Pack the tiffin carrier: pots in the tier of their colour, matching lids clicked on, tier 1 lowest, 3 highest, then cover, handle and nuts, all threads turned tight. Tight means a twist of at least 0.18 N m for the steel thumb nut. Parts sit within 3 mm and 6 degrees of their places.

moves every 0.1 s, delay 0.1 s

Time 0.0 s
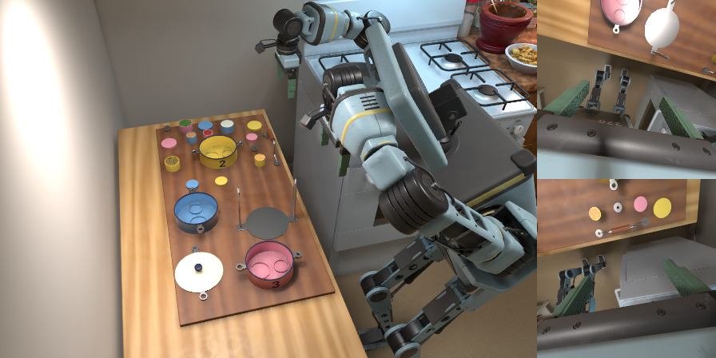C543 R515707580500600500474500597110e584672608 L541688469500600501473499596110e568654399

hold
R500497500 L500497500e497502500
R501491500e499497502 L501491500e493503501
R501484500500500501500e499492503 L501484501500500501500e492500502
R500478500e500485502 L501478501e493495504
R501472500500500501500e500478501 L502472500e496490506
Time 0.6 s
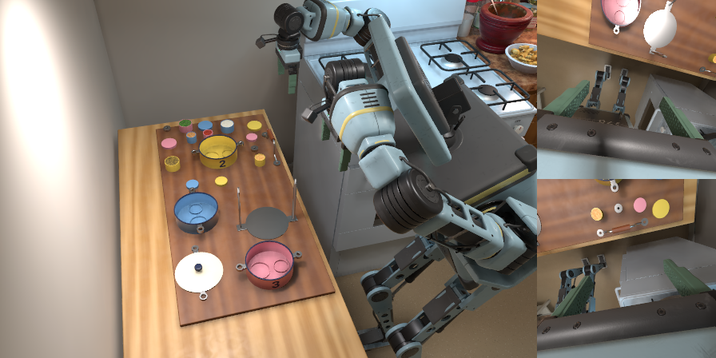C543 R515700581499600500474500597110e584668609 L542681469498600501473499596110e566654400

R501473500e501477501 L501473500500500501500e499487505
R501477501e501477501 L501477500e501485504
R500478501e502477501 L501478500e502484504
R500478500500500501500e503476501 L501479500e504483504
R501480500e504475501 L501481500499500500500e504484504
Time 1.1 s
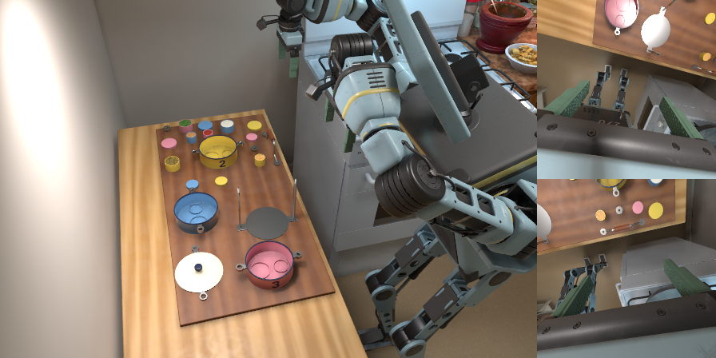C543 R516686581498600500474500597110e585655609 L543668469498600501473499596110e566645403

R501479500e504473500 L500479501e506484505
R500479500e503471498 L500479501e507484506
R500483500e503472498 L500483500e507488505
R499487500500500499500e502472497 L498487499e507492505
R497491499500500499500e501473496 L497491499501500499500e508495505
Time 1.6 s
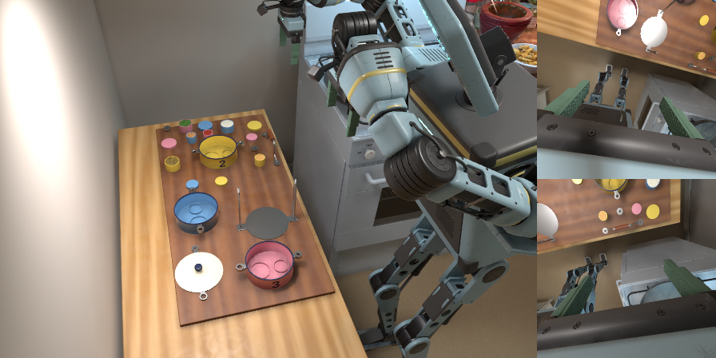C543 R516675581498600500474500597110e587639608 L542656469498600500473499596110e570637406

R497500499500500498500 L495500499501500498500
R498503499 L496504499
R498504500 L498504500500500499500
hold
hold
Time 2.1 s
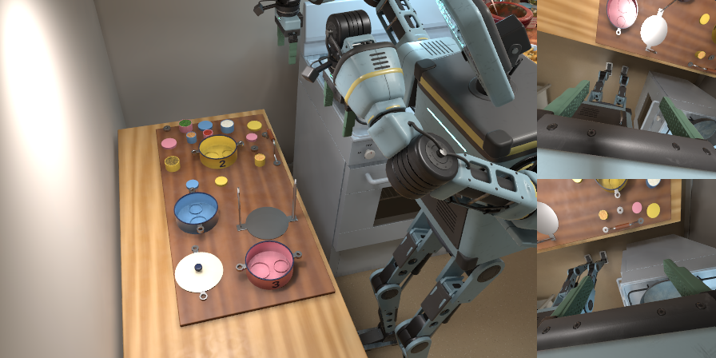C543 R515676580500600500474500597110e586635607 L541657469500600501474499596110e571638407

L506503490e503498486
L510509477e507496469
R500499499 L515515463e515490452
L520520454e525484442
L523522448e533483440
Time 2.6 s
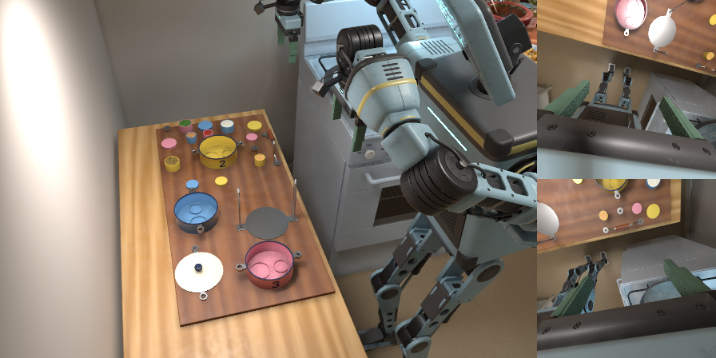C543 R515676580500600500474500597110e586635607 L549666452499600501474499596110e577634388

L524521448e533493444
L524522448e529508447
L523524447e528518450
L522523447e531521452
L523522448e535522456
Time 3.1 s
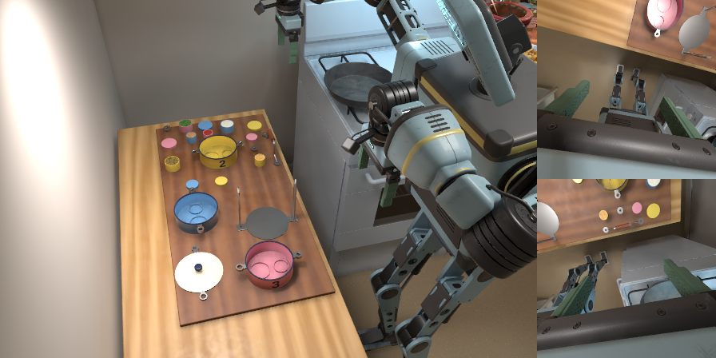C543 R515676580500600500474500597110e586635607 L561677426499600501474499596110e596638359

L524524448499500499500e538525458
L523522448e543525462
L523524448e547526466
L523523448
L523523448
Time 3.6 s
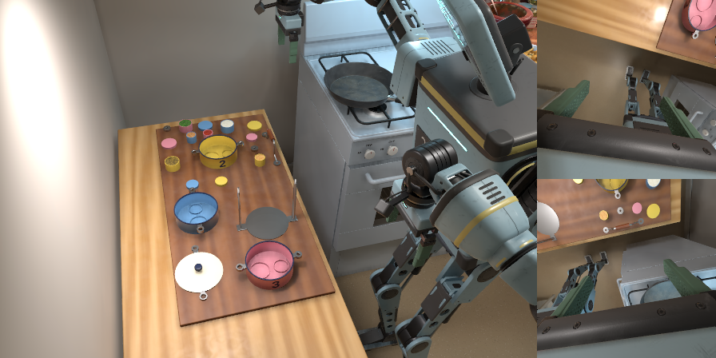C543 R515676580500600500474500597110e586635607 L574690398499600501474499596110e621653339

L523523448
L523522448
L523523448
L522523449
L521521453
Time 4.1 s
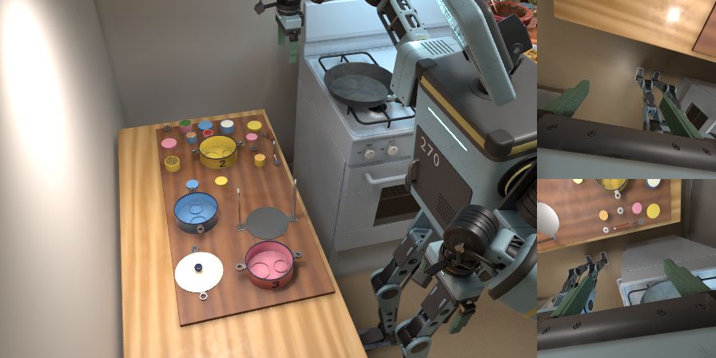C543 R515676580500600500474500597110e586635607 L587703369499600500474499596110e653667333

L517516463
L511511474
L505506487
hold
L500500500500500499500
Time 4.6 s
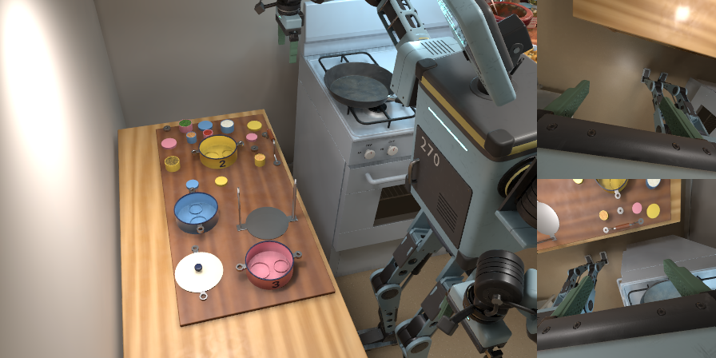C543 R515676580500600500474500597110e586635607 L593709357499600500473500596110e665671334

hold
hold
hold
R500500501
R501501503500501500500
R501503506499502500500
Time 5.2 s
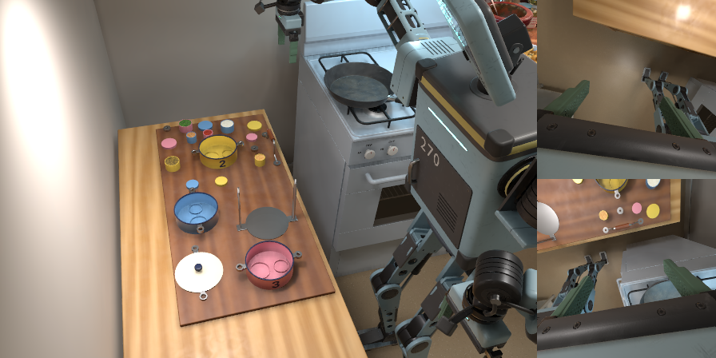C543 R515676581500600500475500597110e586636608 L593709357500600500473500596110e665671334

R502505508499503500500
R502506511498504500500
R503508512498504500500e507511507
R503510514497505500500e507511507
R503512514497505500500e507515508
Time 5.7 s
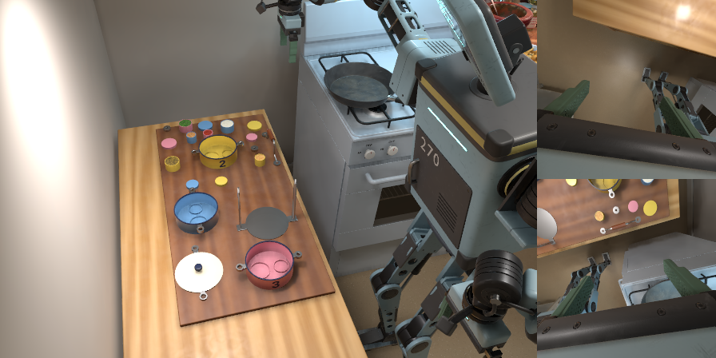C543 R516681588500600495483505598110e589641611 L593709357500600500473500596110e665671334

R503514514497505500500e507519509
R503519513496505499500e505520508
R502520511496506499500e504522508
R501522508496505499500e501524507
R499523505496504499500e500525506
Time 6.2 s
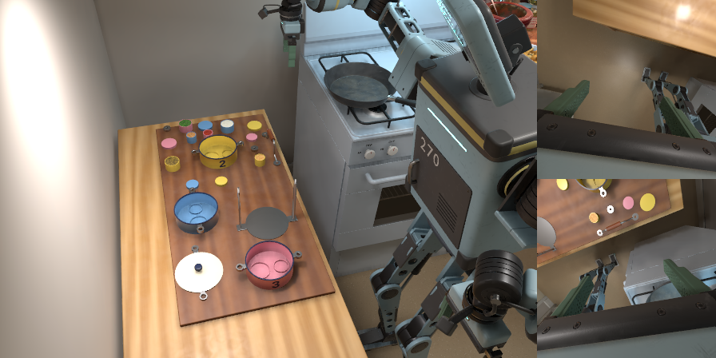C543 R517692594500599488493512599110e591653616 L593709357500600500473500596110e665671334

R497526501496503498500e496526504
R495525497496502499500e493525502 L499499500
R493526492496501498500e491526501
R490524488496500498500e486525499
R489521485497500499500
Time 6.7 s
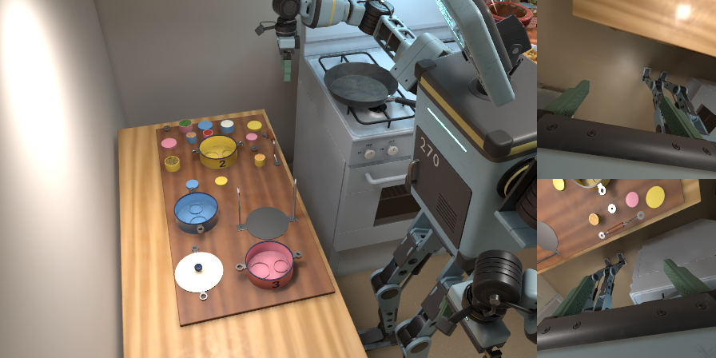C543 R514705590503598480496520598110e587666616 L593708357500600500473500596110e665670334

R487524480498498498500e481523494 Le499501499
R485516478500497499500e481517493
R483513474500496500500
R483511472501495500500
R484508474502495500500e476508488 L500500500
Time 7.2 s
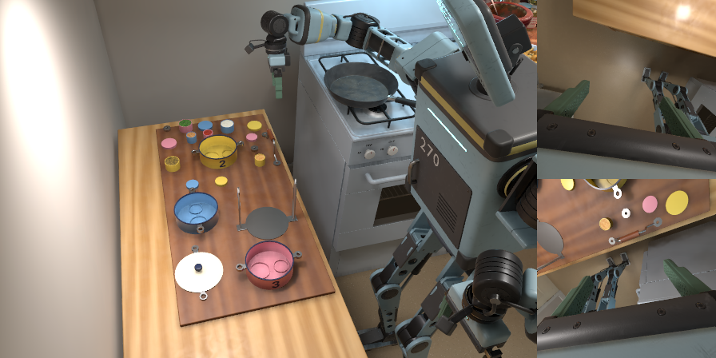C543 R506714577507598480490520597110e575677612 L593709357500600500473500596110e665671334

R483505474503496500500e476502487
R484501475504496501500e478500487
R485499476504495502500e479499487
R486497478505495502500e481496487
R487496480505496502500e481494487
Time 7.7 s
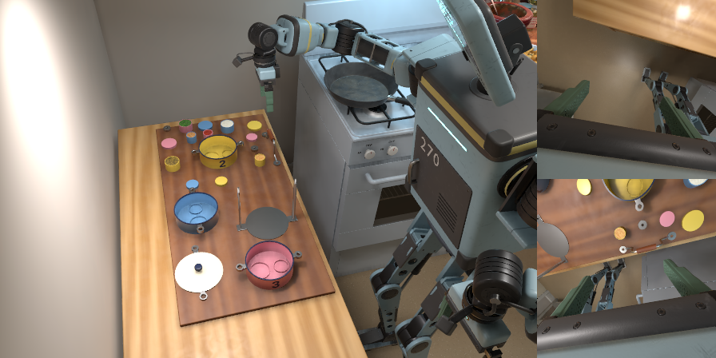C543 R498714564505599489481512597110e563676604 L593709357500600500473500596110e665670334

R488493483505496503500e485493489
R490494485505497502500e487493490
R491493487504497502500e489492491
R492494490504497502500e491493492
R494494492504498502500e493494493
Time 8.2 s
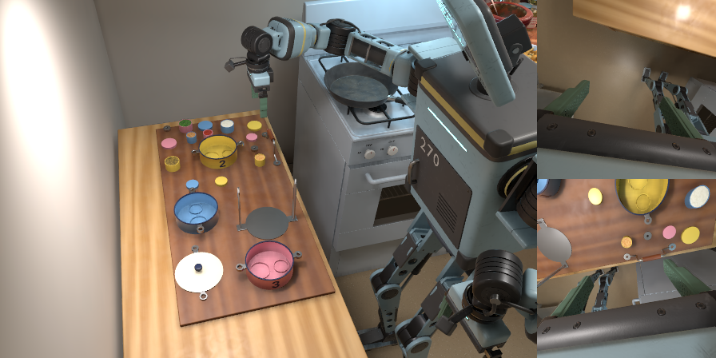C543 R493711557502600497476504597110e556672598 L593709357500600500473500596110e665670334

R496495494503499502500e495495495
R497497495e496497497
hold
hold
hold
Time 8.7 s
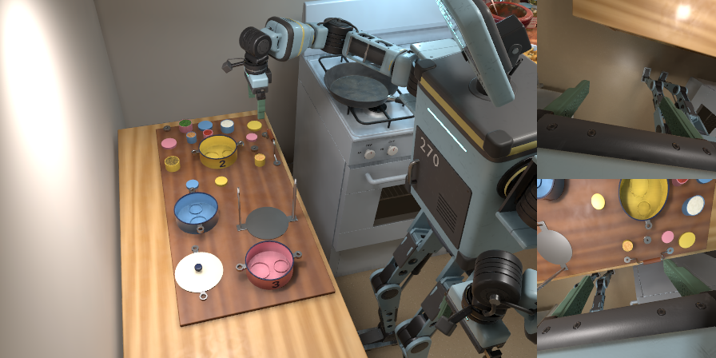C543 R491709555500600499475501597110e554671597 L593709357500600500474500596110e665671334

R500500500501500500500
hold
R500502500500500500460
R501512500500500500460
R502524501500500500460
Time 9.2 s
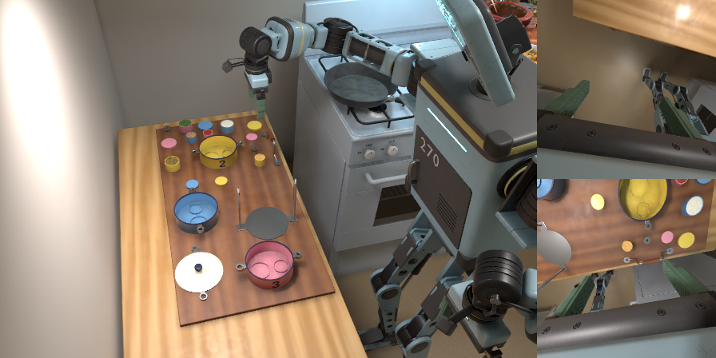C543 R492711555500600500475500597093e554672597 L593709357500600500473500596110e665671334

R502538501500500500461
R502549501
R503555501
R504556501
R504555501e503512501
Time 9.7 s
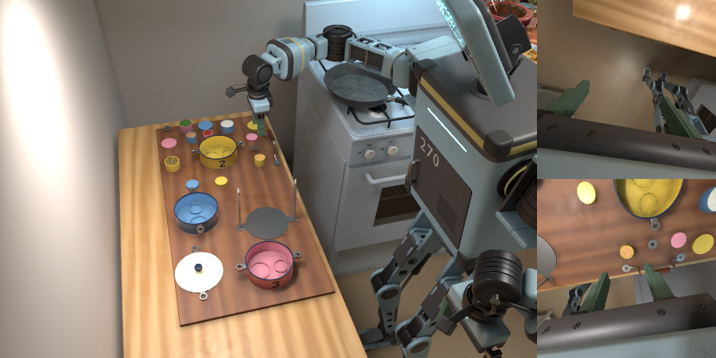C543 R493741556500600501475499597054e557680598 L593709357500600500473500596110e665671334

R503551501
R502538501
R502525501
R500511500
hold
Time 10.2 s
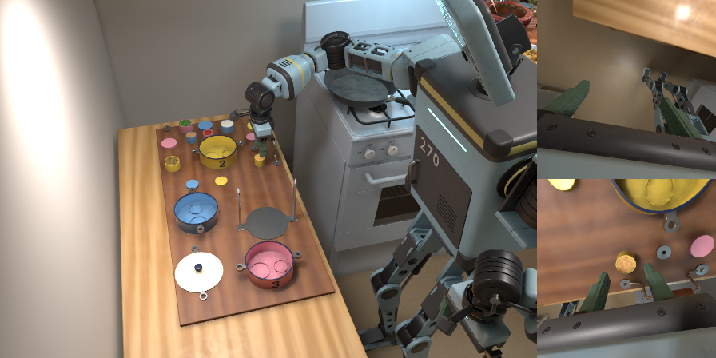C543 R494756556500600501475499597054e557684598 L593709357500600500473500596110e665671334

R500500500
hold
R500502500
R499508500
R498516500499500500500
R499520500
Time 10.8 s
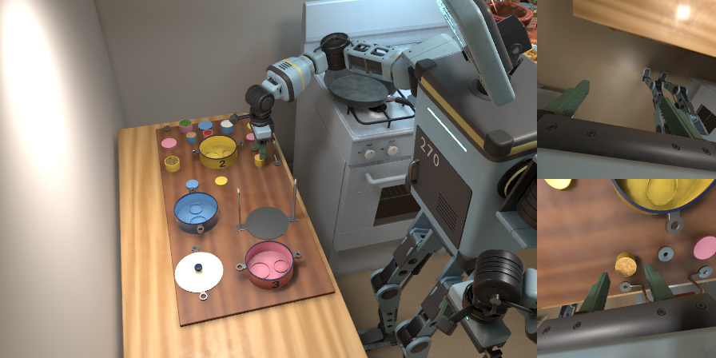C543 R493761556500600500475500597054e556686597 L593709357500600500473500596110e665671334

R500519500500500500487
R500515500
R500510500
R500505500
hold
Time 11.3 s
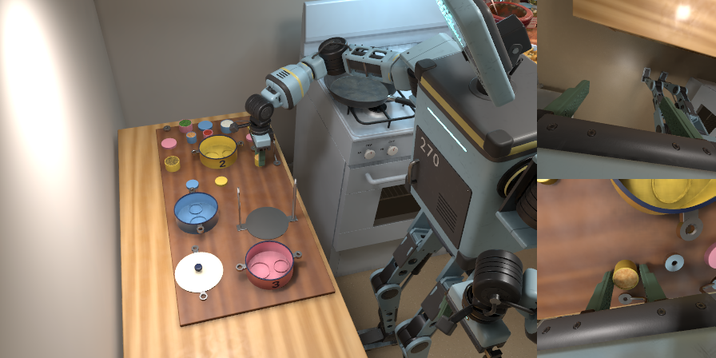C543 R493766556500600500474500597041e555688596 L593709357500600500473500596110e665671334

R500500500
R500500500500500500491
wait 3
R500500500500500500496
hold
hold
R506488500
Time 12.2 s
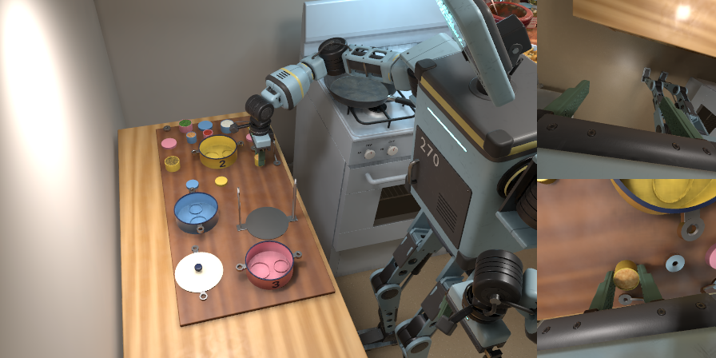C543 R493767556500600500474500597035e555689596 L593709357500600500473500596110e665671334

R514475500500499500500
R521460500500498500500
R527450500500498500500
R530444500500497499500
R531443500500497499500
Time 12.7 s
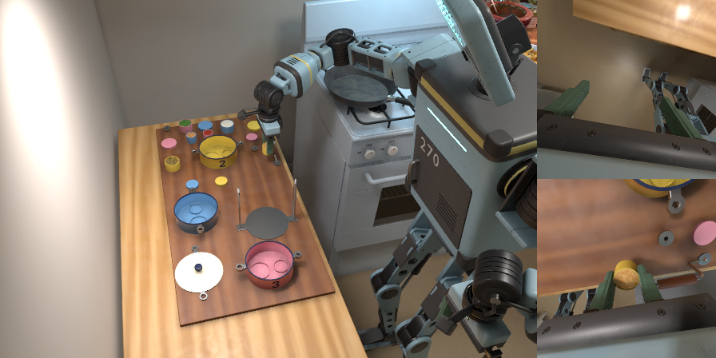C543 R503747557499600500472499596035e565680605 L593709357500600500473500596110e665671334

R531444500500497499500
R529447500
R523458500500499499500
R516471500500499499500
R508485500
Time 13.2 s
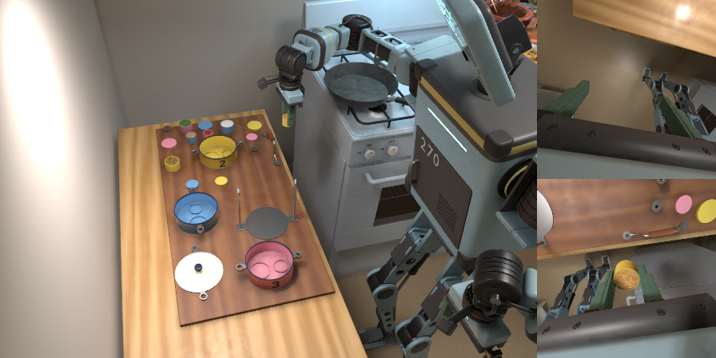C543 R518721557500600500468499595035e573674611 L593709357500600500473500596110e665671334

hold
hold
hold
B503499500
B512495499
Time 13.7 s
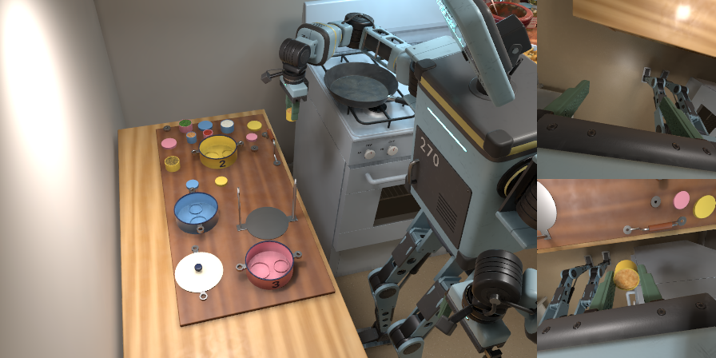C543 R519718557500600500468500595035e573673611 L593709357500600500474500596110e664671334

B524490498
R496502501 B536485497
B546481496
B553478496
B557476496
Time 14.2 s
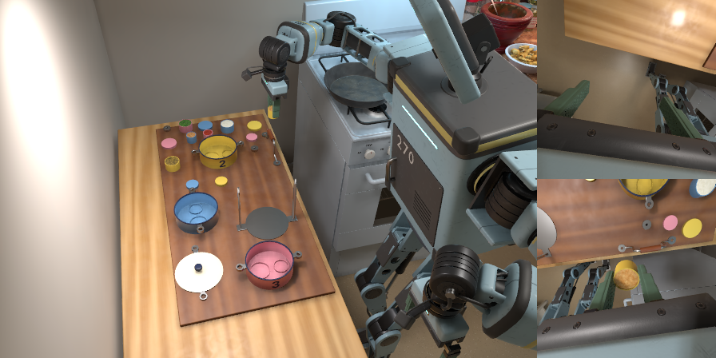C543 R495718562500600500469500595035e552673614 L566709361500600500475500597110e641671337

B556476496
B553478496
B547481496
B538484496
B527488497
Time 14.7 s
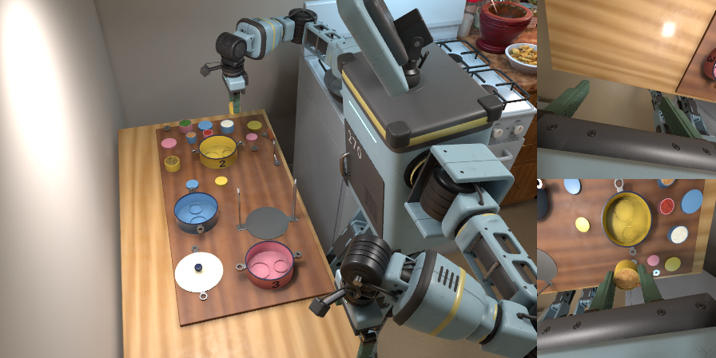C543 R469719567501600500470500595035e525673619 L537709366500600500476500597110e609671341

B515494499
hold
R503498499500500501500
hold
hold
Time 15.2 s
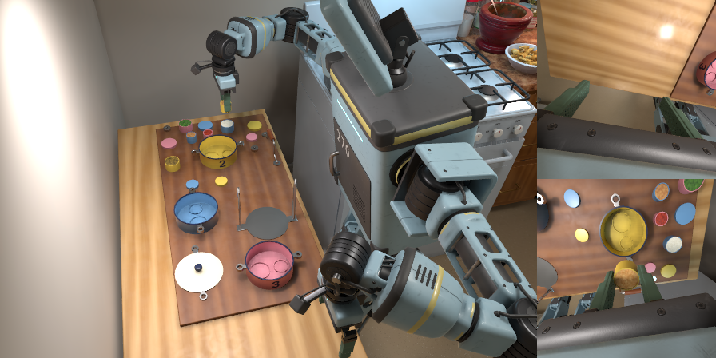C543 R466718568499600500470500596035e522673620 L534709366500600500476500597110e605671341

hold
hold
hold
hold
R500510500
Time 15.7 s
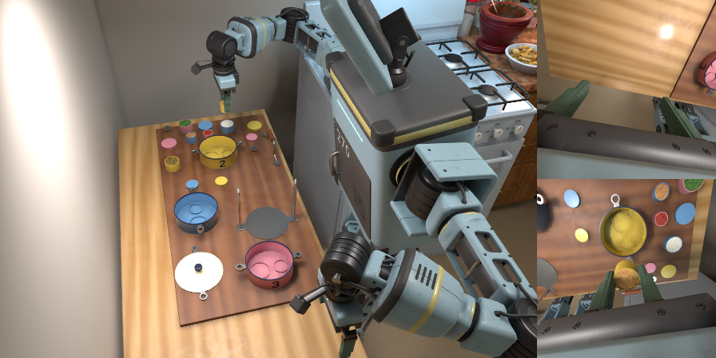C543 R466719568500600500470500596035e521673620 L534709366500600500476500597110e605671341

R500523500
R500536501
R500545501
R501550500499501500500
R501549500
